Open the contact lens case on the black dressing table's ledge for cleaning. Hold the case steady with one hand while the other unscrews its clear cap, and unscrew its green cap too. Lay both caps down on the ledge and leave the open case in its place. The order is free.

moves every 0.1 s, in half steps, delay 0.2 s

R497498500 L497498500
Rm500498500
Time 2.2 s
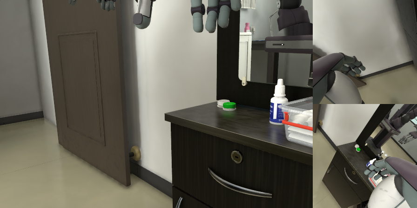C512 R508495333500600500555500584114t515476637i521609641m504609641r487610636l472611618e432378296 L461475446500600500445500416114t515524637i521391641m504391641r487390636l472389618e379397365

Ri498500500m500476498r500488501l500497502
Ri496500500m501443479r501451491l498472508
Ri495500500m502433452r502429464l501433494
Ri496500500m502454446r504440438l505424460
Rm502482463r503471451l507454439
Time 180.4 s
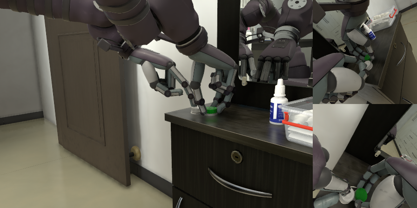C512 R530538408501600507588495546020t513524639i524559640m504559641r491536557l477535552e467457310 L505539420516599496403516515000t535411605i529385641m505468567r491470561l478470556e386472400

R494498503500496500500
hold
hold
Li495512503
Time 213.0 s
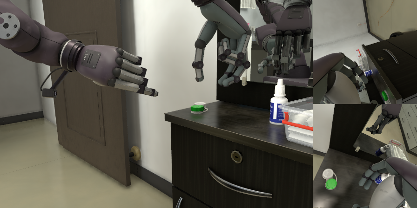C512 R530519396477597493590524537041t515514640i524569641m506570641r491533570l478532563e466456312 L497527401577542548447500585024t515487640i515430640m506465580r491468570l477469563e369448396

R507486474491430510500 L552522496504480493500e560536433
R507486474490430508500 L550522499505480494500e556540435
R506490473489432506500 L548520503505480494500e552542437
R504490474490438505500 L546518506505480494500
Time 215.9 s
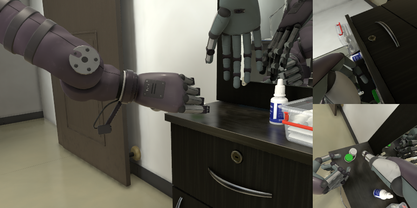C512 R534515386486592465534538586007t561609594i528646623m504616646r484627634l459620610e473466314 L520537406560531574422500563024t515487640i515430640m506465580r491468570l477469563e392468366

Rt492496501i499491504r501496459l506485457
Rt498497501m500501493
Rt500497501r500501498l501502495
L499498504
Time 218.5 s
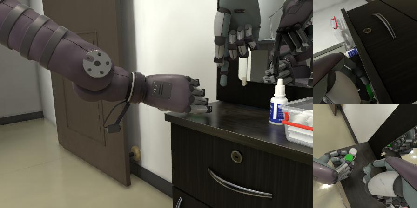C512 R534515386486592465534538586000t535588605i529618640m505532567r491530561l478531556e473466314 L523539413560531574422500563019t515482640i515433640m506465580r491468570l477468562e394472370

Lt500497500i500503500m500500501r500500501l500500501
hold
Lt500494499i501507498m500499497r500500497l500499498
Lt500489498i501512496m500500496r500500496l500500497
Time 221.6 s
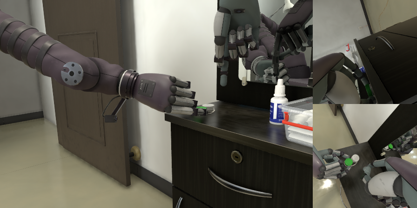C512 R534515386486593465534538586000t535588605i529618640m505532567r491530561l478531556e473466314 L524539408588532536462500593012t515478639i515438640m507463566r490463558l477465552e382480413

R497506506 L494490524500518497500
R495510509 L493492526500522497500
R494516513 L494496516499532499500
R492522517 L495498506499538499500
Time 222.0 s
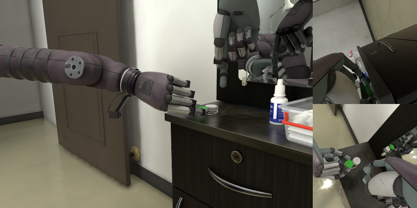C512 R534516387486592465534538586000t535588605i529618640m505532567r491530561l478531556e473466315 L524538408592531524475499597012t515478639i515438640m507463566r490463558l477465552e376507427

R492526520 L497500500499540499500
R491526522 L499498499499536499500
R491528522 L498498496500532500500
R491524519 L498498496500522500500
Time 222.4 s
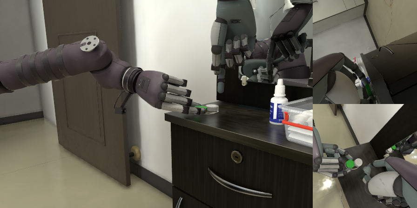C512 R533520389486592465534538586000t535588605i529618640m505532567r491530561l478531556e473467316 L524539409595531506494499600012t515478639i515438640m507463566r490463558l477465552e378522424

R494520516 L497498494
R493512510
L497496500500502500500
hold
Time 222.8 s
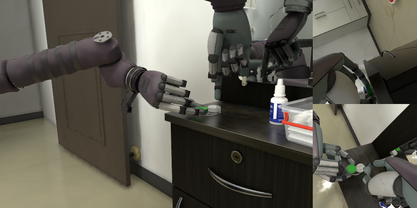C512 R532525393486592464534538586000t535588605i529618640m505532567r491530561l478531556e474469317 L524539408595531495506499600012t515478639i515438640m507463566r490463558l477465552e384520417

hold
hold
Re506510500
R497500500
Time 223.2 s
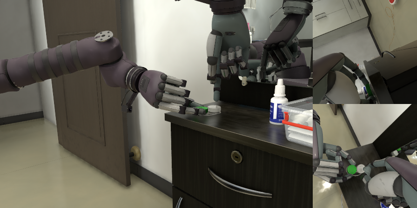C512 R532525393486592465534538586000t535588605i529618640m505532567r491530561l478531556e474469317 L524539408595531494506500600012t515478639i515438640m507463566r490463558l477465552e385519416

R497504500
R497508500 L497498497
R496510502
R494512500
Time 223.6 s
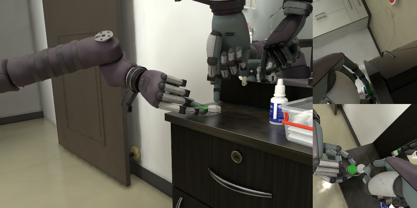C512 R532525393486592465534538586000t535588605i529618640m505532567r491530561l478531556e475470317 L524539408595531494506499600012t515478639i515438640m507463566r490463558l477465552e385519416

R496514499
R496512499
R499508499 Lt501491498i501510497
R499504499 Lt500497499i500503499
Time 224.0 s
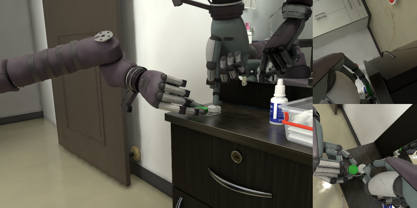C512 R531528393486592465534538586000t535588605i529618640m505532567r491530561l478531556e475471316 L524539408595531494506499600012t515478639i515438640m507463566r490463558l477465552e384520416

R499506499 Lt499501500i500499500
Lt499503500i500497500
R499508499i500500499 Li500497500
R497510497 Lt500502500
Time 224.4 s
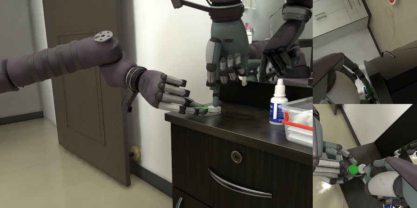C512 R531528393486593465534537586000t535588605i529617641m505532567r491530561l478531556e475471316 L524539408595531494506499600014t516479639i515437640m507463566r490463558l477465552e384519416

L497498500500498500500
L499498499500492497500t500501500m500502506r500502505l501502504
Ri500502500 L499498499498482496500i500499500m500501507r501502506l501503507
L498498496498470493500t500501500m500501507r501502506l501503508
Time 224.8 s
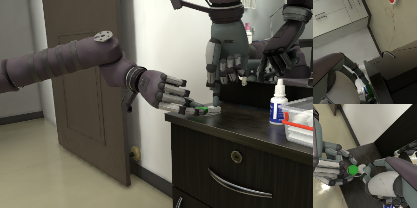C512 R531529394487593466534536587000t535588605i529616640m505532567r491530561l478531556e475471315 L524539408595531495506499600018t515482639i515435640m507463566r490463558l477465552e384520416

L498500493500462492500m500500508r501501506l500501506e450520552
L497500489500462492500m500501507r500502506l500501504
L499500486500464492500
L499502472498470490500e488400525
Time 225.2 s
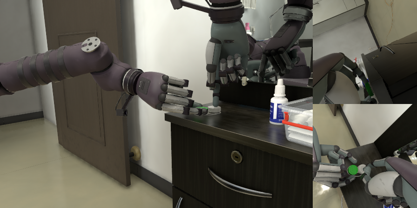C512 R531529394487593467534536587000t535588605i529616640m505532567r491530561l478531556e475471315 L524539409595528510489500599018t515482639i515433640m507465576r491466566l478468561e379523423

L500508465498478493500e510344495
Ri501503499 L495504485498480493500r500500501e521314465
L495500506500478494500
L494494522500474494500
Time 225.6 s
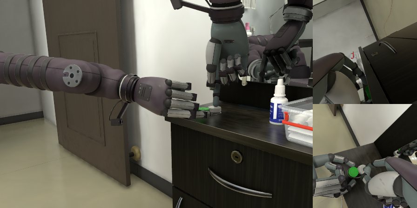C512 R531529393487593467534536587000t535588605i529617640m505532567r491530561l478531556e475470315 L525540404594524526473501596019t515484639i515434640m507465579r491468569l478469562e377503426

L497494516500474494500
L499492510501476496500
L499494504501482496500
hold
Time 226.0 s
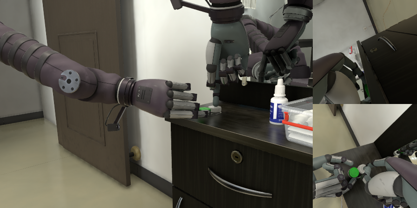C512 R531529394487593467534536587000t535588605i530619639m505532567r491530561l478531556e475471315 L524539407590522537462503592019t515483639i515433640m507465579r491468570l478469562e380487418

Ri500498501
L499498501
Ri499497502
hold
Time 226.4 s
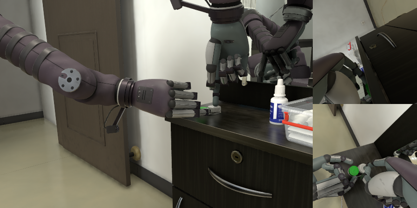C512 R531529394487593467534536587000t535588605i530620639m505532567r491530561l478531556e475471315 L524539408588520542456503590019t515483639i515433640m507465579r491468570l478469562e382482413

Ri499496502 L499498499500498500500
R497510494 L500498497501496501500
R497512494i499495501 L504498496501492501500
R495514493 L505500494501490501500
R497516492 L505500494500488500500
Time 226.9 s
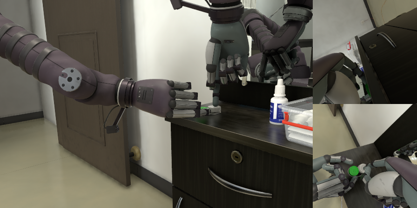C512 R531529394487594467534535587000t535588605i530620640m505532567r491530561l478531556e475471315 L524539407588520543455502589019t515483639i515433640m507465579r491468570l478469562e383481412

R495518490i499495502 L504498496500488500500
R495520490i499494502 Lm500500501
R494522489
R495524487i499493503
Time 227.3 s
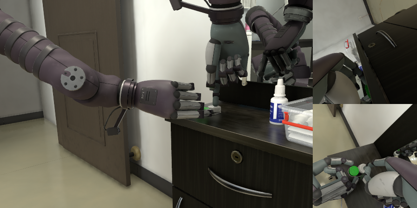C512 R531529394487594468534534587000t535588605i530620639m505532567r491530561l478531556e475470314 L525539407585521549450502587018t515483639i515434640m507465579r491468570l478469562e385479406

R495524487i499493503 L500498500500498500500
hold
R497524489i499491503
hold
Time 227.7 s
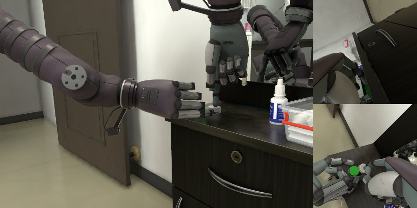C512 R531530393488595470535533588000t535588605i530620639m505532567r491530561l478531556e475470313 L525539407584521550449502586018t515483639i515434640m507465580r491468570l478469562e386478405

Ri498490504
hold
Ri498490504
Lt500496500i500504500
R494524489i498489504 Lt500495500
R494526489 Li500504500
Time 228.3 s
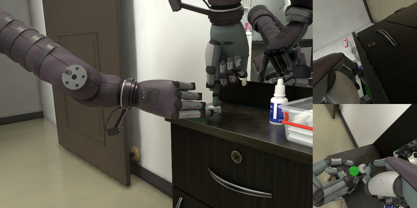C512 R531530394488595471534532588000t535588605i530619640m505532567r491530561l478531556e475470312 L525539407584521550448502586017t515482639i515434640m507465580r491468570l478469562e386478404

R495528487 Lt500501500i500505500
R494530486i499489504 Lt500501500i500501500
R494532486 Lt501483496i502517494m500500498r500500498l500500499
Lt503463488i505534483m500500496r500500496l500499497
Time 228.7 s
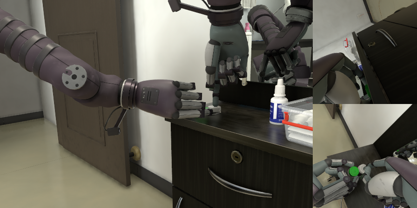C512 R531530394488595471535531589000t535588605i529619640m505532567r491530561l478531556e475470312 L525539407584521550448502586014t515481639i515438641m507465580r491468570l478469562e386478404

Ri499489503 Lt505449477i507546470
Ri499489503 Lt505451478m500500496r500500496l500499497
R495532485i499489503 L499496499t506450477i509547470m500500496r500499496l500499497
Ri499489503 Lt505453478i508549469m500500496l500499497
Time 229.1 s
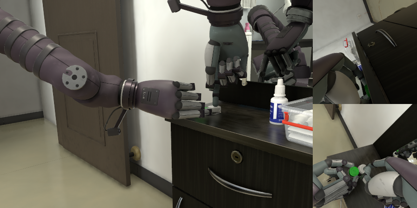C512 R531530394489595472535530589000t535588605i529618640m505532567r491530561l478531556e475470311 L525539407584521550448502586008t515475639i515438639m507465576r491468566l478468559e386478404

Ri500490503 Lt505456480i508552468m500500496r500499497l500499497
Ri500490503 Lt504460481i509555466m500500496r500499497l500499497
Ri501491503
Lm500499496r500499497l500499497
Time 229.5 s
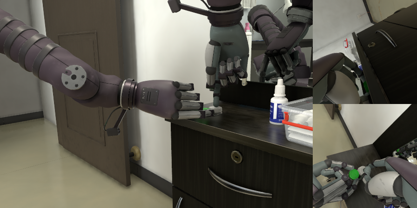C512 R531530393489595472535530589000t535588605i528614641m505532567r491530561l478531556e475470311 L525539407584521550448502586005t516469637i515432640m507465571r491466562l478466556e386478404

Ri501492503
Ri502493502
Ri502494502 Lt504462482m500498498r500498499l499499499
Ri502495502
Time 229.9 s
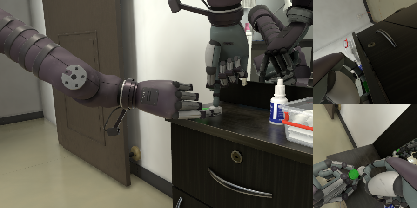C512 R531530393489595472535530589000t535588605i528614641m505532567r491530561l478531556e475470311 L525539407584521550448502586006t516469637i515432639m507464566r491465558l477465552e386478404

hold
Ri502495502
Ri502497502
hold
Ri503498501
hold
Lt503463483i508554471
R492532490i502499500 L500496500501498499500t503466485i507553473
L500496500501496499500t502467486i507552474
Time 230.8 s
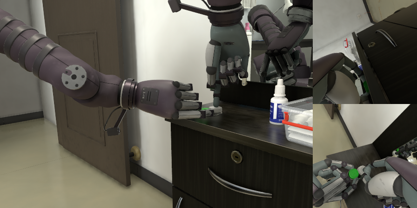C512 R531530393489595472535530589000t535588605i529615641m505532567r491530561l478531556e475469311 L525539407584521550448502586007t516469638i515432639m507462565r491463558l477464552e387478404

Ri502500500 L500496500503494500500t502468487
L500498500501494501500t502469487
Ri502501500 L500498500501494501500t502469487i506551475
L500498500501494501500
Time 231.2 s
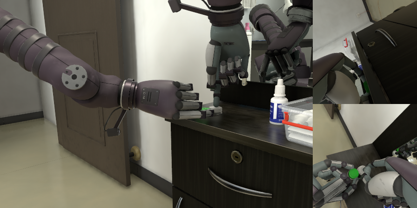C512 R531530393489595472535530588000t535588605i529615641m505532567r491530561l478531556e475469311 L525539407583520552446501584007t516470638i515432639m507462565r491463558l477464552e387477402

R492532490483498506500 Lt502470487i506550475
Ri502502500 Lt502470488
Li506549476
Ri502501500 Lt501470488
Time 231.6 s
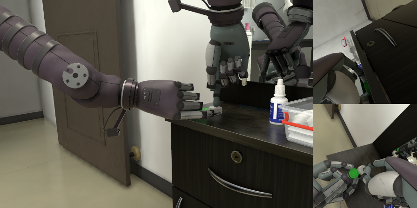C512 R531530393489595472535530589000t535588605i530617641m505532567r491530561l478531556e475470311 L525539407581520554444500583008t516470638i515433639m507462565r491463558l477464552e388476399

Ri501500500
L500498497
hold
Ri500498501 L500498497500500500500
Ri499497501 L499498499500498500500
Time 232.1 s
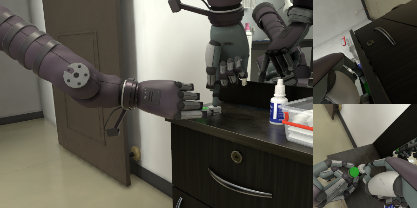C512 R531530393489595472535530589000t535588605i531620639m505532567r491530561l478531556e475470311 L525539407581520555444500583009t516472639i515435639m507462565r491463558l477464552e388476399

L499498499500496500500t502467486i506546477
Ri499496501 L499498499500494500500
Ri499496502 L497498500500494500500
R494530489i499495502 L499498501500494500500
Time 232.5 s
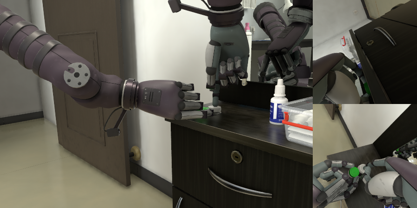C512 R531530393489595472535530589000t535588605i531620639m505532567r491530561l478531556e475470311 L525539407580520556443500582009t516472639i515435639m507462565r491463558l477464552e389476398

L499498501500494500500
Ri498495502
R495530487i498494503
hold
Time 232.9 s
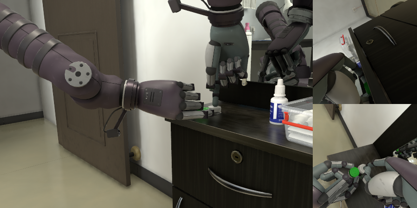C512 R531530393489595472535530589000t535588605i531620639m505532567r491530561l478531556e475470311 L525539407578520559440500580009t516472639i515435639m507462565r491463558l477464552e389475395

Ri498493503
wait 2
Ri498492503 L499498501501498501500
L499498501501496501500
Ri497491503 L499498501501494501500
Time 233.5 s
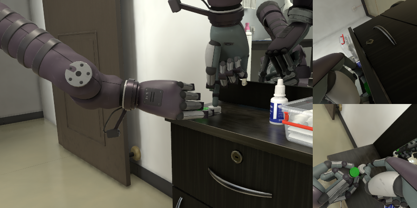C512 R531530393489595472534530589000t535588605i530620640m505532567r491530561l478531556e475470311 L525539407578520559440500580009t516472639i515435639m507462565r491463558l477464552e389475395

L497498503501492501500
R495530485i497490503
L497498503503492500500
hold
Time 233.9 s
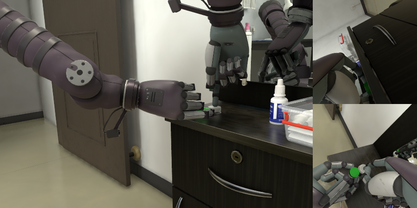C512 R531530393489595472534530589000t535588605i530619639m505532567r491530561l478531556e475470311 L525539407576521561438499578009t516472639i515434639m507462565r491463558l477464552e390474392

Ri497489504
Ri497488504
hold
Ri497487505
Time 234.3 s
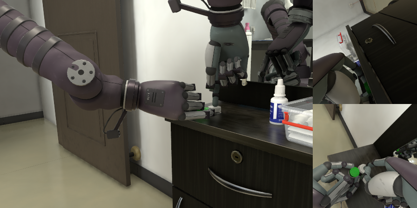C512 R531530393489595472534530589000t535588605i530620639m505532567r491530561l478531556e475470310 L525539407575520563436498577009t516472639i515434639m507462565r491463558l477464552e391474391

hold
Ri497486505
L497500506500496500500
Ri497485505 L497500506500494500500
L497500506500492500500
R496530483i497484505 L496500507501492501500
L498500509501492501500t501467487i506546478
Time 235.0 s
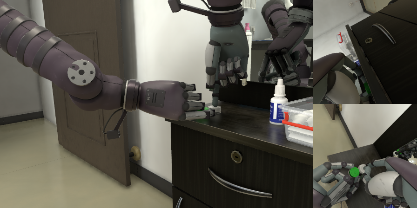C512 R531530393489595472534530589000t535588605i530620640m505532567r491530561l478531556e475470310 L525539407574520564435498576009t516472639i515434639m507462565r491463558l477464552e391474389

L498498509501492501500t501467486i505545478
Ri496483505
Li506544479
Ri496482505
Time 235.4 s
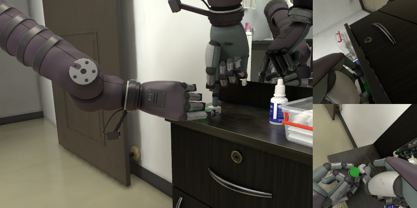C512 R531530393489596473534530589000t535588605i530620639m505532567r491530561l478531556e475470310 L525539407572520566433498574009t515472639i516434639m507462565r491463558l477464552e392474387

hold
Ri496481505 L496498510500496500500
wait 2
R495530482i496480506 L496498510500494500500
hold
R496532480 L496500510500492500500
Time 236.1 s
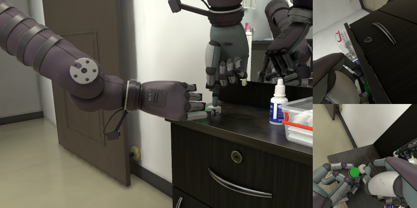C512 R531530393489596473534530589000t535588605i530619639m505532567r491530561l478531556e475470310 L525539407572521566433498574009t515472639i514434639m507462565r491463558l477464552e392474387

R496532480i496479506 L496500510501490501500
R496534480 L496500510501490501500
L498500509501490501500i506546478
hold
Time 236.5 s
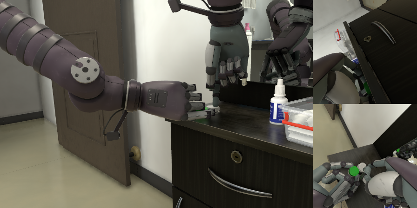C512 R531530393489596473534529589000t535588605i529616641m505532567r491530561l478531556e475469310 L525539407570521569430498572009t515472639i514434639m507462565r491463558l477464552e392474384

Li506545479
Ri497484504
Li505547477
hold
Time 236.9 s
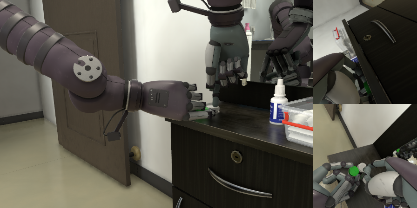C512 R531530393489596473534529589000t535588605i529615641m505532567r491530561l478531556e475469310 L525539408568521570429498570007t515470638i515434640m507462565r491463558l477464552e393474383

Ri497486504
Ri497487504 L497500503t501475491i504539484r500500499
L499500501t500481494i503534488
R495532482i497488504 L501500499t500485495i503531490
R495528485 L503500497t500486496i504528491
R496524486i497489503 L501498496t500485496i505523492
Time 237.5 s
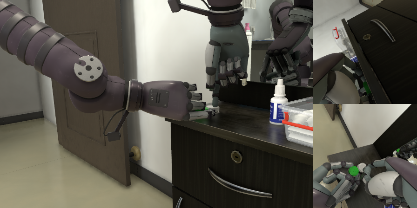C512 R531530393489596473534529589000t535588605i529615641m505532567r491530561l478531556e475469310 L525539408568521570428498570008t515471638i514434640m507462565r491463557l477464552e393474383

R497518489 L501500496t499485496i502521493
R497512492i497489503 Lt499485496i501519494
R497506492i497490503 L500500497i501518494
R498500493
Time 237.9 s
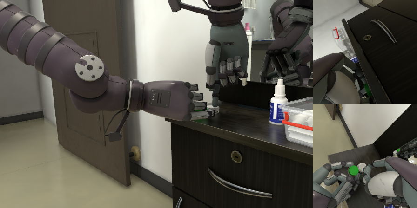C512 R531530393488595472534531589000t535588605i529615641m505532567r491530561l478531556e475469311 L525539407568521571428498569011t515476639i516438641m507462565r491463557l477464552e393474381

R498494496i498491503 Lt500485496i502517494
R497490500
R497486500i501498500e504508520
R499486501497494500500i502505498
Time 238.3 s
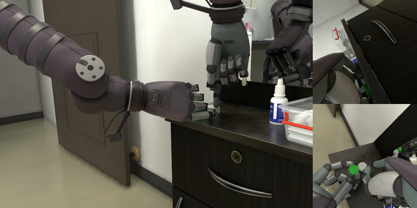C512 R531529392487594468534535587000t535588605i527609643m505532567r491530561l478531556e475470314 L526539407568521571428497569011t514477639i515439641m507462565r491463557l477464552e393474381

R504490504506486497500i502510497
R510502507513476495500i502509497
R513508509515472495500 L499500499t502488497i501514495
R512508508514474496500 Lt502493498i501509497
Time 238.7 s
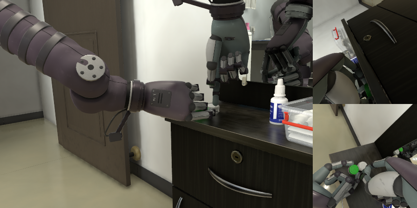C512 R532527393488594467530535589000t535588605i529614642m505532567r491530561l478531556e475471314 L526539407567521571428497569011t513477639i515439641m507462565r491463557l477464552e393474381

Ri500501500 Lt502494499i501508498r500500501
Lm500500501l500500501
Li500507498
Lr500501501
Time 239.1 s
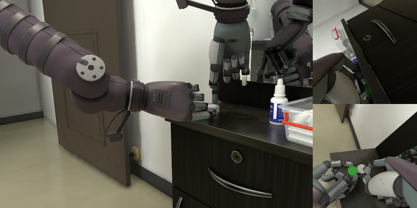C512 R534529394494596472520529594000t535588605i530617640m505532567r491530561l478531556e476473313 L526539407567521571428497569012t515478639i515439641m507462565r491463557l477464552e393474381

hold
hold
R497500503
R497502506
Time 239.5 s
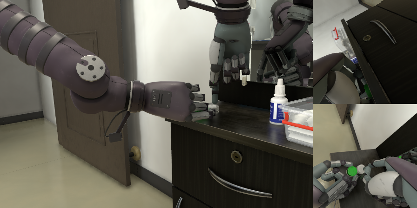C512 R534529394494596472519528594000t535588605i530618640m505532567r491530561l478531556e476473313 L526539407567521571428497569013t515478639i515439641m507462566r491464559l477464552e393474381

R498504509
R497506506
R497508503
R497508497
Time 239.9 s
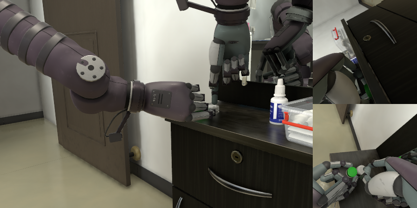C512 R534530395494596472519528594000t535588605i530618640m505532567r491530561l478531556e477473313 L526539407567521571428497569013t515478639i515439641m507462566r491464559l477464552e393474381

R497510494
R497512492 Lt500494499i501505498
R498516490 Lt500498500i500502500
R497520489i500499500 Lt500501500i500499500
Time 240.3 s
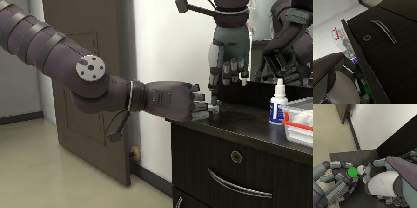C512 R534531395494596474519527594000t535588605i530618640m505532567r491530561l478531556e477473312 L526539407567521571428497569013t515478639i514439641m507462566r491464559l477464552e394474381

R497522489 Lt500503500i500497500
R497522489i500497501 Lt500503500
L497498500498498496500i500498500
Ri499495502 L499498499495494493500i500498500m500501503r500501503l500501502
